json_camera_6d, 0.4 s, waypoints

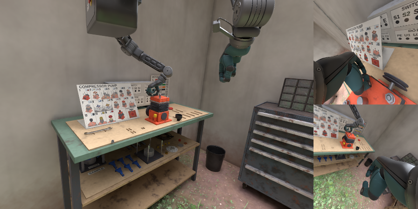R 234 -74 539, -7 97 24, 19 -23 95, 7, tips 17 31 106, 18 62 107, 7 44 74, -10 40 66. L -34 -59 1182, -7 97 24, 97 1 23, 1, tips 20 -35 106, 19 -57 107, 7 -45 63, -10 -43 56. Base. Camera 425, 6 -97 -24
{"right": {"position": [0.234, -0.074, 0.539], "rotation": [-0.979, -0.113, 0.172, 0.194, -0.227, 0.954], "gripper": 0.007, "thumb": [0.017, 0.031, 0.106], "index": [0.018, 0.062, 0.107], "middle": [0.007, 0.044, 0.074], "ring": [-0.010, 0.040, 0.066]}, "left": {"position": [-0.034, -0.059, 1.182], "rotation": [-0.219, -0.250, 0.943, 0.974, 0.010, 0.228], "gripper": 0.001, "thumb": [0.020, -0.035, 0.106], "index": [0.019, -0.057, 0.107], "middle": [0.007, -0.045, 0.063], "ring": [-0.010, -0.043, 0.056]}, "base": [0.000, 0.000, 0.000]}

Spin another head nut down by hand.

{"right": {"position": [0.234, -0.073, 0.538], "rotation": [-0.979, -0.112, 0.173, 0.194, -0.226, 0.954], "gripper": 0.006, "thumb": [0.017, 0.031, 0.106], "index": [0.018, 0.062, 0.107], "middle": [0.007, 0.044, 0.073], "ring": [-0.010, 0.040, 0.066]}, "left": {"position": [-0.032, -0.058, 1.178], "rotation": [-0.214, -0.248, 0.945, 0.975, 0.012, 0.224], "gripper": 0.006, "thumb": [0.021, -0.031, 0.107], "index": [0.018, -0.061, 0.107], "middle": [0.007, -0.045, 0.063], "ring": [-0.010, -0.043, 0.056]}, "base": [0.000, 0.000, 0.000]}
